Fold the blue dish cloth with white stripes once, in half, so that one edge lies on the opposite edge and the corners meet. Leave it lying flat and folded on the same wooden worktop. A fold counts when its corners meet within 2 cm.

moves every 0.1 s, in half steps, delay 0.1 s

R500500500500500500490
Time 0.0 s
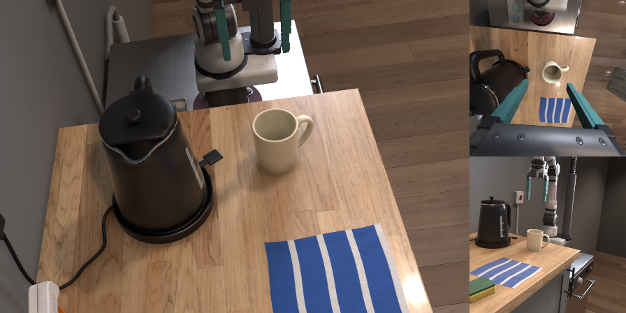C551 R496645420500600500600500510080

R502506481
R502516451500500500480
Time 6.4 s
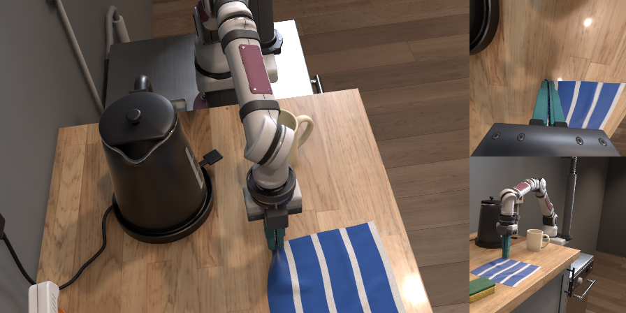C551 R499702368499600498599501515002

R557464479481496518500
R562476475477496523500
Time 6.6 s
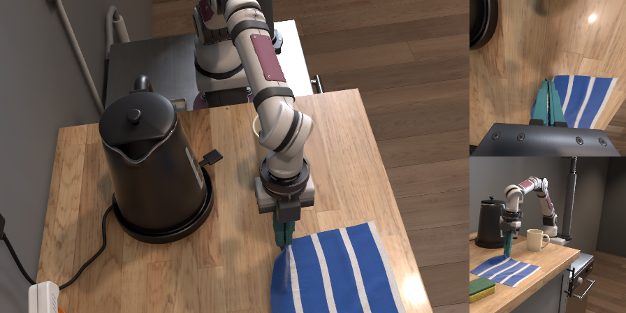C551 R503698366494600493599507515002

R568488474476496524500
R568496474476496524500
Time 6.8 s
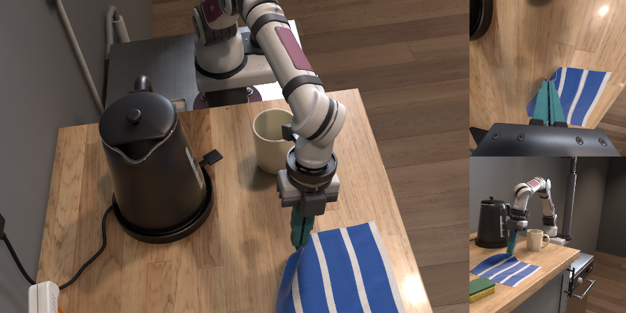C551 R510695364487598486597516516002

R570502476478494526500
R568504477480494525500
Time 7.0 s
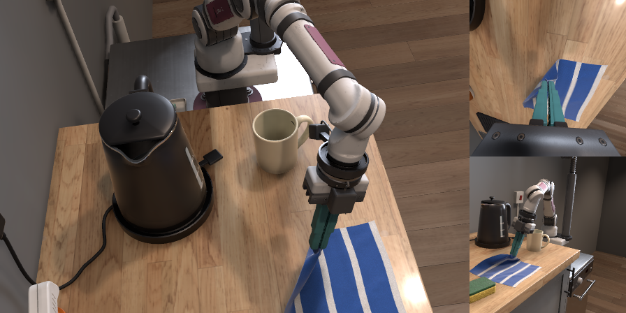C551 R517695361478595478595526516002

R565504492486496522500
R555502507489498517500
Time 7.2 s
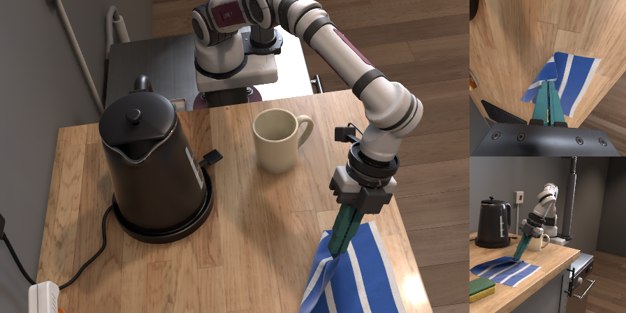C551 R524695359470591471592536515002

R542498525492498514500
R526494538497498510500
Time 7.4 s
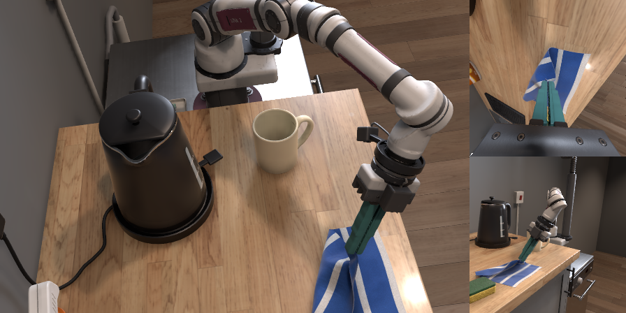C551 R530695360464587467590542514002

R510494546499498507500
R500496546499498507500
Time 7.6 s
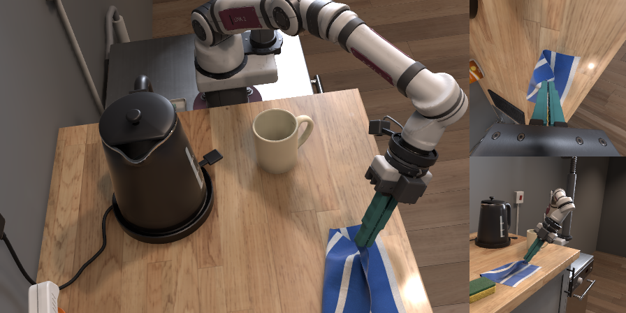C551 R533695363461585465588546514002

R496500538501500506500
R495502529502500504500
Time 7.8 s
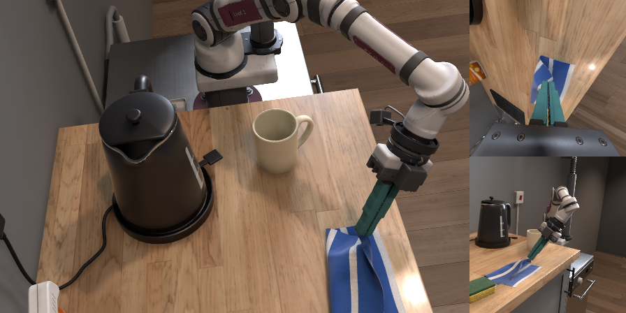C551 R533694368459584464586548515002

R498502516
R498500506502500501500
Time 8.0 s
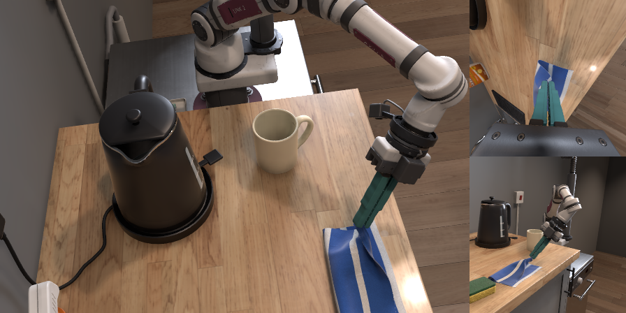C551 R533694371458583464586549515002

R500500500
hold
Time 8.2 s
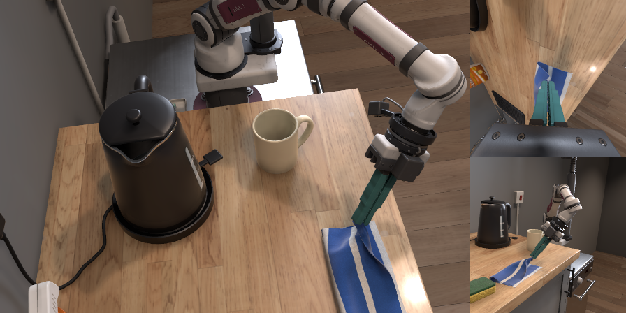C551 R533694372458583464585550515002

R500500500
hold
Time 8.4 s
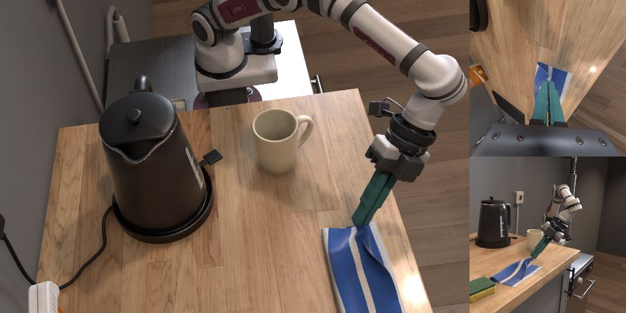C551 R533694372458583465585550515002

R506502502
R518506509
R526514512
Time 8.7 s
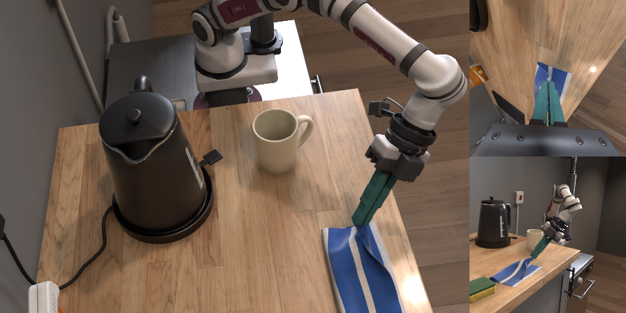C551 R533694372458583465585550515002

R527522514
R521528512
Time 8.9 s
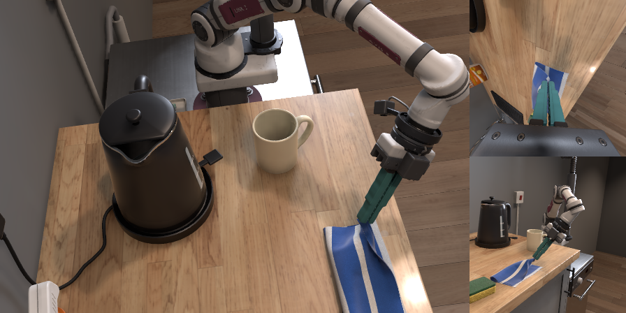C551 R536696373458583465585550515002

R515528509
R509522507500500500518
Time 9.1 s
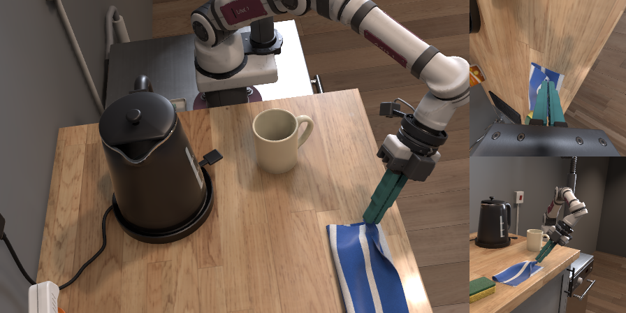C551 R538698374458583465585550515002

R505512504
hold
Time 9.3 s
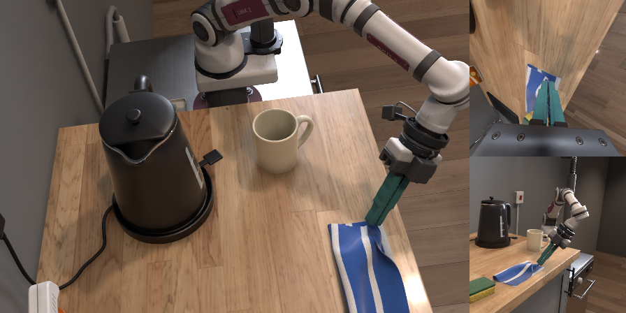C551 R539701375457583465585550515002

hold
R500490500505500494500
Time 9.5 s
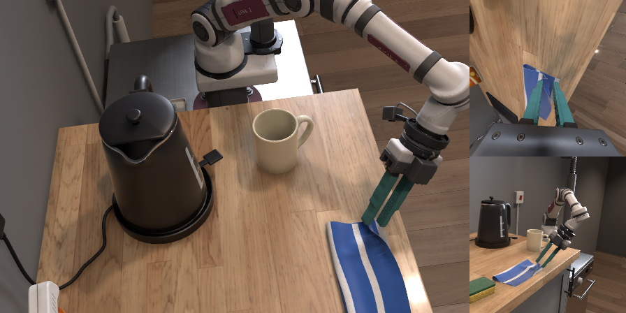C551 R539701375457583464585550515020

R503476502512502484500
R503470502517504478500
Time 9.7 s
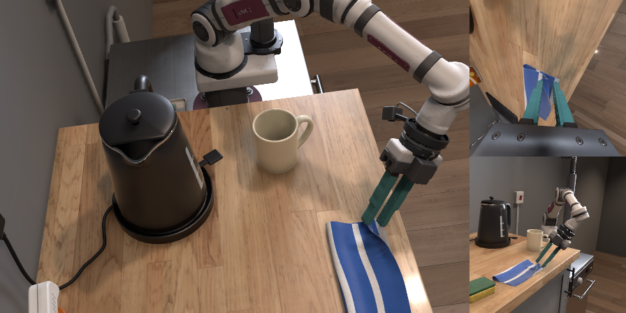C551 R539701375459584466586549516020

R500474503520506475500
R497480500521506473500
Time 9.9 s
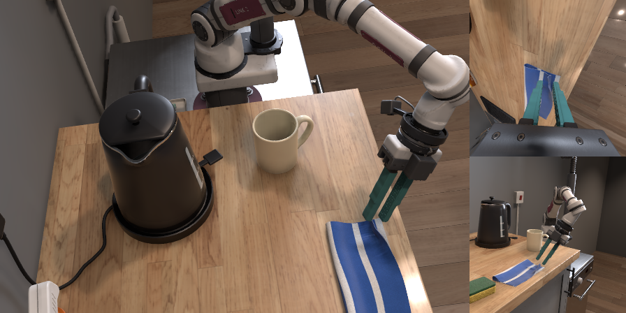C551 R540698376465589471590541517020

R495484496521504473500
R494488495518504474500
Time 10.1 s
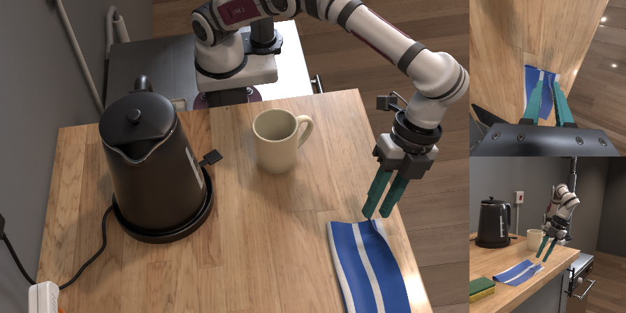C551 R539696376473594479593531518020

R491492495518504474500
R485494493521504473500
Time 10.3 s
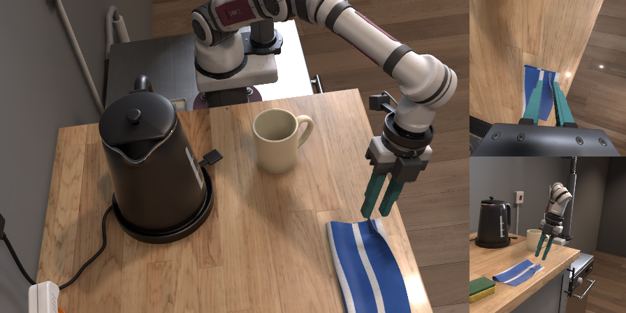C551 R539694375482597485596521518020

R482496491521504473500
R485498491516504479500
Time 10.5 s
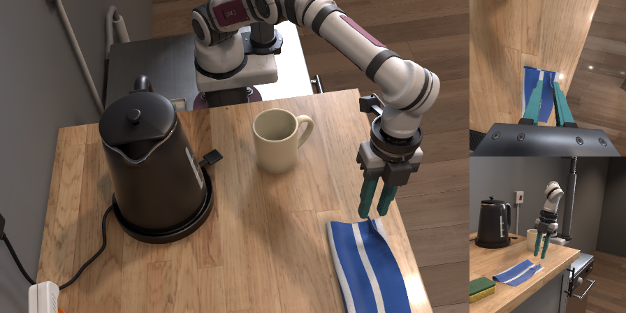C551 R537694375491599493598510518020

hold
hold
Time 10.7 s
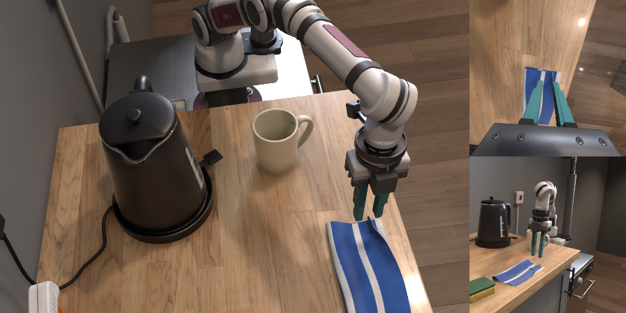C551 R536693374499600499599501517020

hold
R491516505500502500480
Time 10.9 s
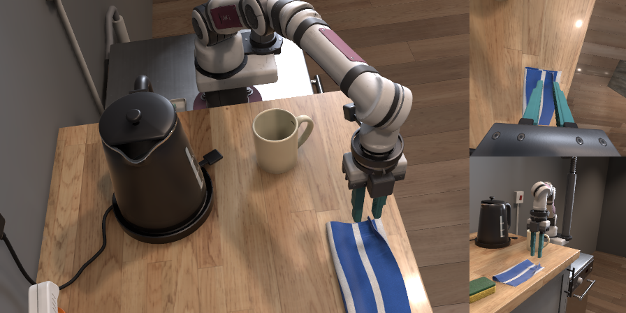C551 R535693373500600500599500517020

R485532509
R490542510
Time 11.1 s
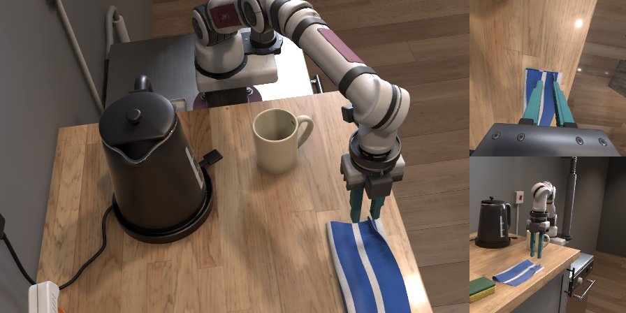C551 R534696374500600500599500516015

R502540507
R515526507
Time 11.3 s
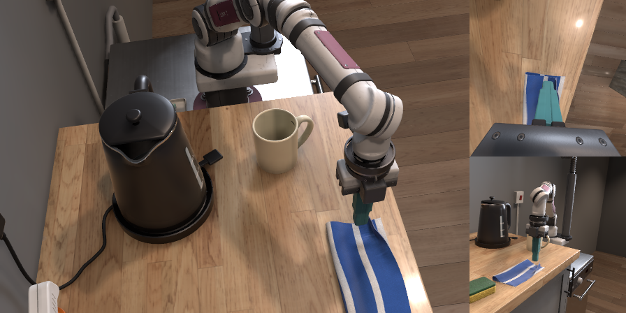C551 R534700375500600500599500516000

R522512507
R525506507
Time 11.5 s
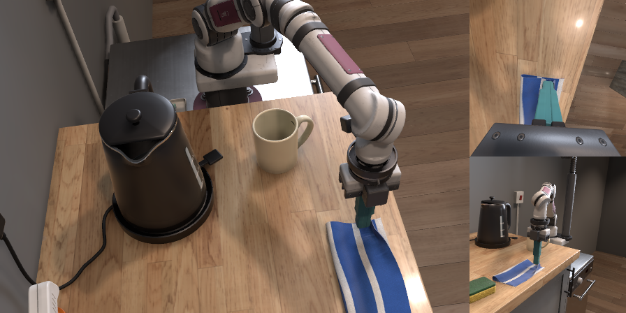C551 R536702376500600500599500516000

R521510506
R519508505
